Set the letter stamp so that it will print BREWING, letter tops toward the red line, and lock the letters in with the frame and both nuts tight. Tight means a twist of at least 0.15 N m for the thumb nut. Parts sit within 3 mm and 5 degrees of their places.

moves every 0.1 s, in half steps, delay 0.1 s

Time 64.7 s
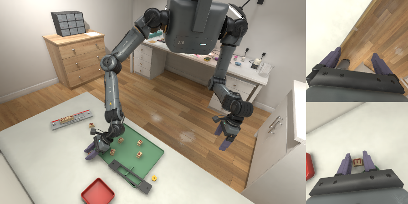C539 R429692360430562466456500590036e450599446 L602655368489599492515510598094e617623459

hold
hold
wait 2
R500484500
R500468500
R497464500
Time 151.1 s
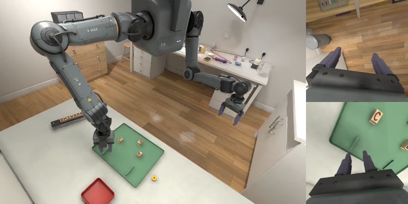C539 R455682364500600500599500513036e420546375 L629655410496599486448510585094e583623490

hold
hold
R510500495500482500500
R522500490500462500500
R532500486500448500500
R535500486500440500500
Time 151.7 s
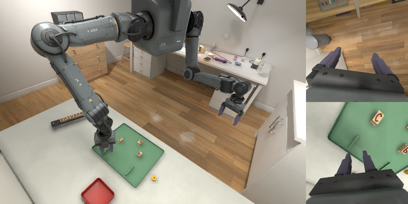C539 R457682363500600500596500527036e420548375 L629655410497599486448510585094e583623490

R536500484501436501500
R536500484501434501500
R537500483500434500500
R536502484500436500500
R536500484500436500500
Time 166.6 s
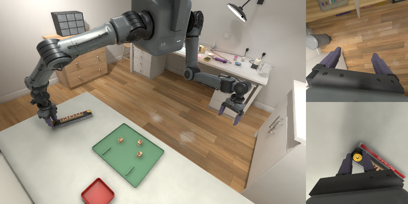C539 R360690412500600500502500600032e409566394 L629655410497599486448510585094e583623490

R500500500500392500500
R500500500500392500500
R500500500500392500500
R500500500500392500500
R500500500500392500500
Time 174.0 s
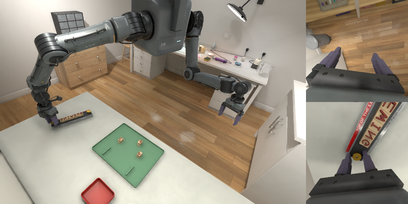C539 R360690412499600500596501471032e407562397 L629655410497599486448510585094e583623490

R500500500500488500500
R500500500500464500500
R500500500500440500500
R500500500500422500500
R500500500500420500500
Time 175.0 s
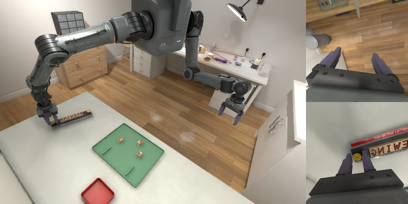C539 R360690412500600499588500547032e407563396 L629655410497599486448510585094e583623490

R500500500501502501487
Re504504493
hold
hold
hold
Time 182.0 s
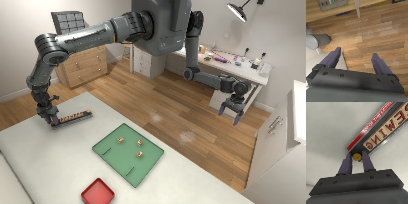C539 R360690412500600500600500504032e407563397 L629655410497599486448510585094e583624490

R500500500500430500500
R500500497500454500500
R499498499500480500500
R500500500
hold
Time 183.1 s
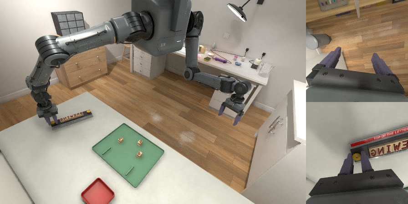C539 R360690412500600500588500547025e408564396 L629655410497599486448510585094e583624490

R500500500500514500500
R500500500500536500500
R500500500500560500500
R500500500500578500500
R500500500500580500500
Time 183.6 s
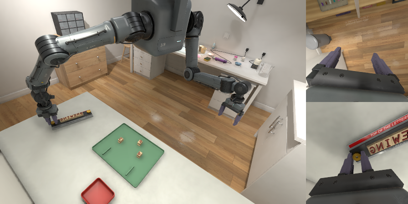C539 R360690412500600500597500523025e407564396 L629655410496599486448510585094e583624490

R500500500500570500500
R500500500500548500500
hold
R500500500500504500500
hold
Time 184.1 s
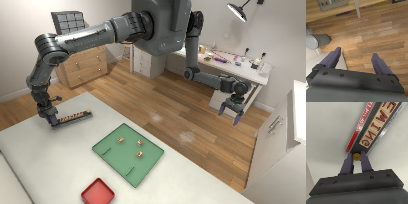C539 R360690412500600500596500471025e407563397 L629655410496599486448510585094e583624490

hold
hold
R500500500500500500514
R500500500500500500507
hold
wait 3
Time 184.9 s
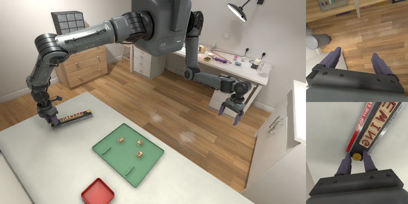C539 R360690412500600500596500470032e407563397 L629655410497599486448510585094e583624490

R500500500500486500500
R500500500500464500500
R500500500500440500500
R500500500500422500500
R500500500500420500500
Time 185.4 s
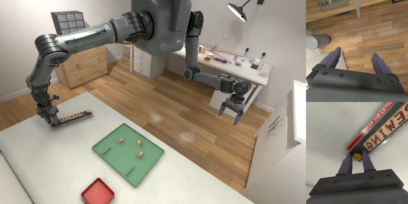C539 R360690412500600500600500504032e407563397 L629655410497599486448510585094e583624490

R501500499500432500500
R500500500499454501500
R500500500499480501500
hold
hold
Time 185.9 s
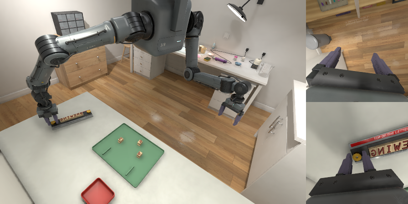C539 R360690412500600499588501547032e407564396 L629655410497599486448510585094e583624490

R500500500500500500487
hold
hold
hold
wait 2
R500500500500512500500
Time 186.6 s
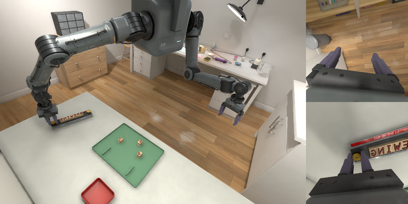C539 R360690412500600499588501547025e407564396 L629655410497599486448510585094e583624490

R500500500500536500500
R500500500501560499500
R500500500501578499500
R500500500500580500500
R500500500500568500500
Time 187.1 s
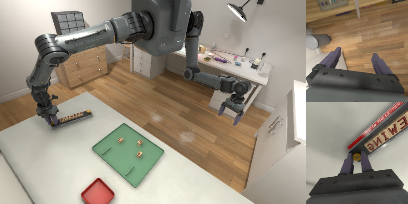C539 R360690412500600500600500499025e407563396 L629655410496599486448510585094e583624490

R500500500500546500500
R500500500500522500500
hold
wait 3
R500500500500498500514
R500500500500498500507
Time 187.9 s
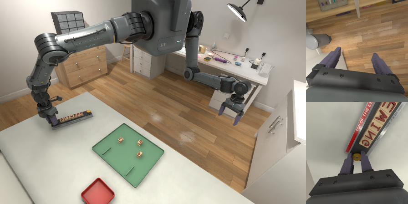C539 R360690412500600500595500470025e407562397 L629655410496599486448510585094e583624490

R500500500500500500500
hold
hold
hold
R500500500500488500500
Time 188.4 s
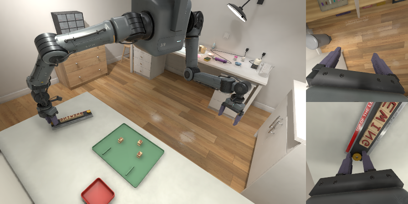C539 R360690412500600500596500471032e407562397 L629655410497599486448510585094e583624490

R500500500500464500500
R500498500500440500500
R500498500500422500500
R500500500500420500500e505510494
R501502499500432500500
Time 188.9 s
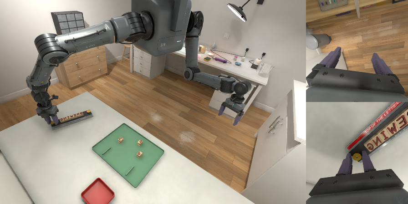C539 R360690412500600500599500512032e407563396 L629655410497599486448510585094e583624490

R501500499500454500500
R499498501500480500500
hold
hold
R500502500500500500487
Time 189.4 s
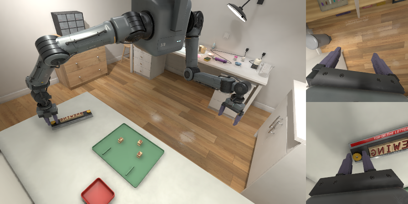C539 R360690412500600500588500547032e408564396 L629655410497599486448510585094e583623490

hold
R500500500
hold
hold
hold
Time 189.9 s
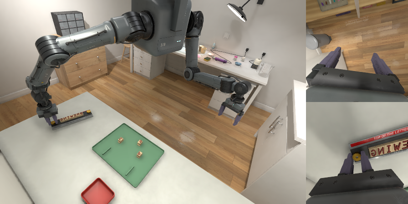C539 R360690412500600500588500547025e408564396 L629655410497599486448510585094e583623490

R500500500500512500500
R500500500500536500500
R500500500500560500500
R500500500500578500500
R500498500500580500500
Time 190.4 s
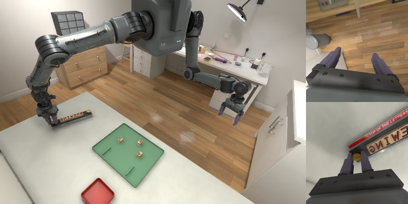C539 R360690412500600500599500515025e407564396 L629655410496599486448510585094e583623490

R500498500500570500500
R500498500500546500500
R500498500500520500500
hold
hold
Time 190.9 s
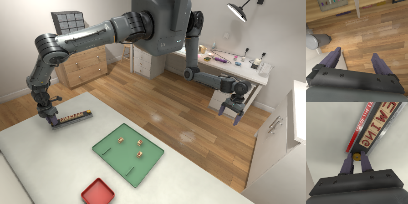C539 R360690412500600500596500470025e407563397 L629655410497599486448510585094e583623490

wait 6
R500496500500500500515
R500496500500500500507
hold
R500498500
hold
hold
hold
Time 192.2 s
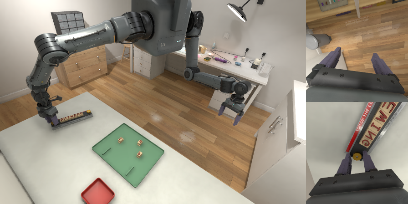C539 R360690412500600500596500471032e407563396 L629655410497599486448510585094e583623490

hold
R500500500500488500500
R500500500500464500500
R500500500500440500500
R500500500500422500500
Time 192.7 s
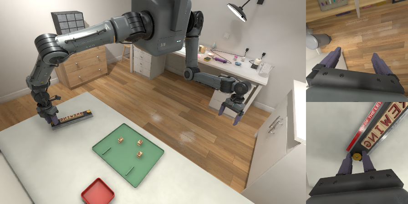C539 R360690412500600500599500489032e407563396 L629655410497599486448510585094e583623490

R500500500500420500500
R500500500500432500500
R500500500500454500500
R500500500500480500500
hold
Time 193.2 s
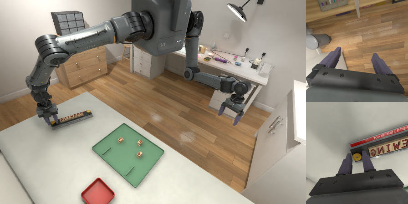C539 R360690412500600500589500546032e407563396 L629655410497599486448510585094e583623490

hold
R500500500501500501487
hold
hold
hold
hold
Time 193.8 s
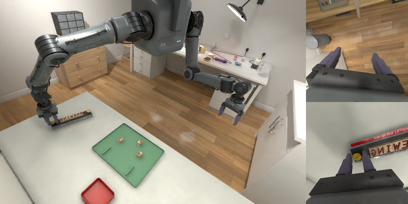C539 R360690412500600500588500547032e408563396 L629655410497599486448510585094e583623490

hold
R500500500499512499500
R500500500499536499500
R500500500500560500500
R500500500500578500500
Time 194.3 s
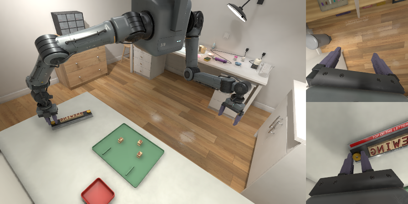C539 R360690412500600500594500535025e407563396 L629655410496599486448510585094e583623490

R500500500500580500500
R500500500500568500500
R500500500500546500500
R500500500500522500500
hold
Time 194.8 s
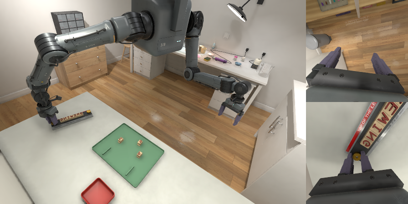C539 R360690412500600500596500473025e407562397 L629655410496599486448510585094e583623490

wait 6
R500502500
hold
hold
R500502500500500500515
R500502500500500500507
hold
hold
hold
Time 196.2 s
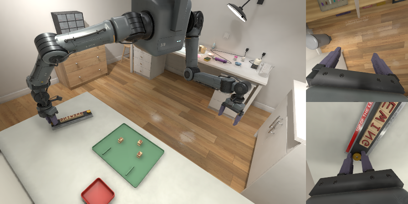C539 R360690412500600500595500470035e407562397 L629655410497599486448510585094e583623490

hold
hold
hold
R500500500500486500500
R500500500500464500500
R500500500500440500500
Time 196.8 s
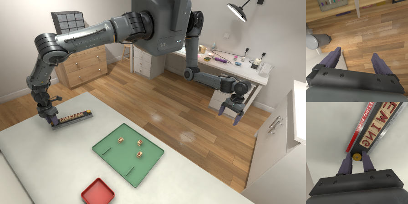C539 R360690412500600500597500474032e407563397 L629655410497599486448510585094e583623490

R500500500500422500500
R499500499500420500500e507510493
R499500499500432500500
R501500499500454500500
R499498501500480503500
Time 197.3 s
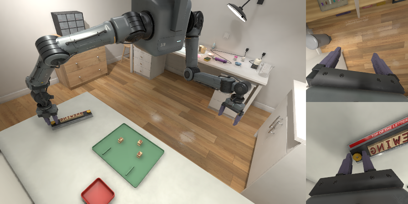C539 R360690412500600500592500539032e408564396 L629655410497599486448510585094e583624490

hold
R501500499500500500500
R501500501501500499487
R500500500
hold
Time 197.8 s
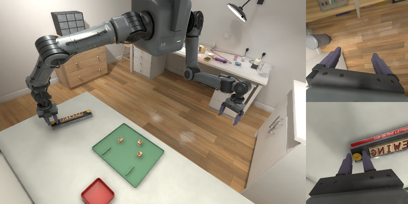C539 R360690412500600500588500547032e408564395 L629655410497599486448510585094e583624490

hold
hold
hold
R500500500499512501500
R500500500499536501500
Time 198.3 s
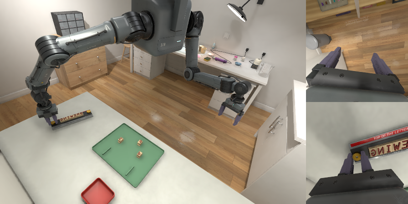C539 R360690412500600501588500547025e408564395 L629655410497599486448510585094e583624490

R500500500500560500500
R500500500500578500500
R500500500500580500500
R500500500500570500500
R500500500500546500500
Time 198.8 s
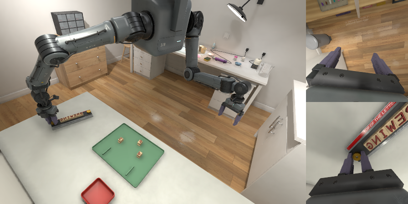C539 R360690412500600500600500492025e407563396 L629655410496599486448510585094e583624490

R500500500499520501500
hold
R500500500500500500500
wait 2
R500500500500500500515
R500500500500500500507
hold
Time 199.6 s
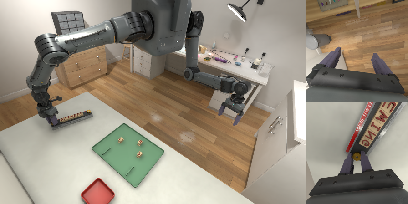C539 R360690412499600500596501470025e407563396 L629655410496599486448510585094e583624490

hold
hold
hold
hold
hold
R500500500500486500500
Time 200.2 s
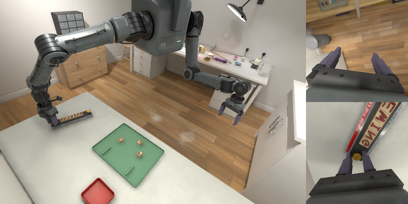C539 R360690412499600500596501470032e407563396 L629655410497599486448510585094e583624490

R500500500500464500500
R500500500500440500500
R501500499500422500500
R501500499500420500500
R500500500500432500500
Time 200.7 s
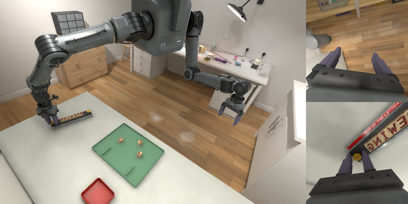C539 R360690412499600500599501513032e407563396 L629655410497599486448510585094e583624490

R500500500500454500500
R500500500500480500500
hold
hold
R499500501500500500487
hold
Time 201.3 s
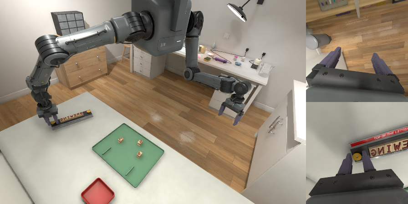C539 R360690412500600500588501547032e408564396 L629655410497599486448510585094e583624490

R500500500
hold
hold
hold
R500500500500514500500
R500500500500536500500
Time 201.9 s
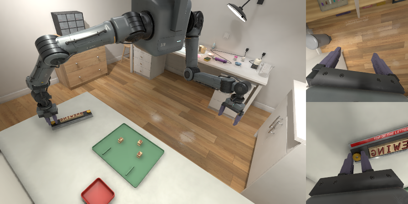C539 R360690412500600500589500546025e407564396 L629655410497599486448510585094e583624490

R500500500500560500500
R500500500500578500500
R500500500500580500500
R500500500500568500500
R500500500500546500500
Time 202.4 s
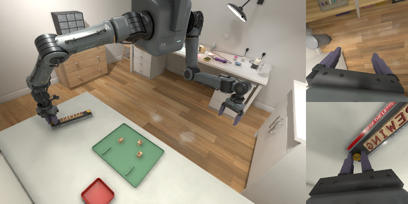C539 R360690412500600500600500491025e407563396 L629655410496599486448510585094e583624490

R500500500500522500500
hold
hold
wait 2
R500500500500498500515
R500500500500498500507
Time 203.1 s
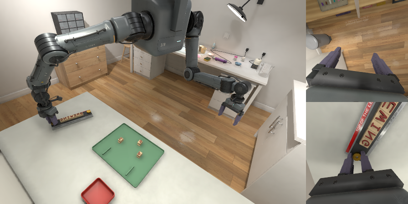C539 R360690412500600500596500470025e407562397 L629655410497599486448510585094e583624490

R500500500500500500500
hold
R500500500500488500500
R500500500500464500500
R501500499500440500500
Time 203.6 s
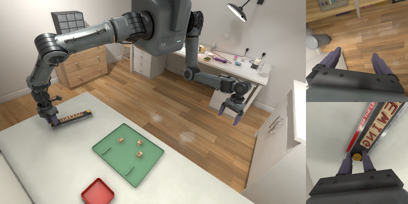C539 R360690412500600500598500478032e407563397 L629655410497599486448510585094e583624490

R500500500500422500500
R500500500500420500500
R499500501500432500500
R500500497500454500500
R500500500500478500500
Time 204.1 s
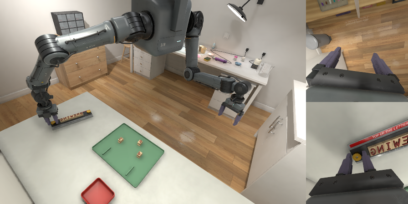C539 R360690412500600500591500542032e407563396 L629655410497599486448510585094e583624490

hold
R500500500
R499500499500502500487
hold
hold
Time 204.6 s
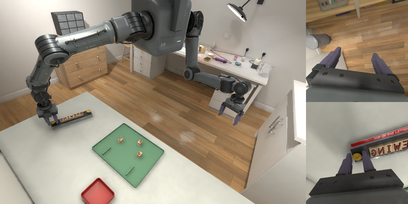C539 R360690412500600500588500547032e407563396 L629655410497599486448510585094e583624490

hold
R500500500
hold
R500500500500512500500
R500500500500536500500
R500500500500560500500e503502497
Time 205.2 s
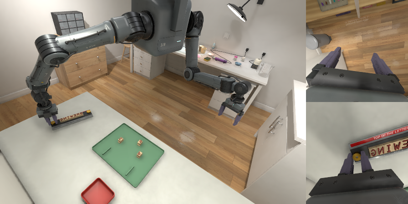C539 R360690412500600500590500543025e407563396 L629655410497599486448510585094e583624490

R500500500500578500500
R500500500500580500500
R500500500500568500500
R500500500500546500500
R500500500500520500500
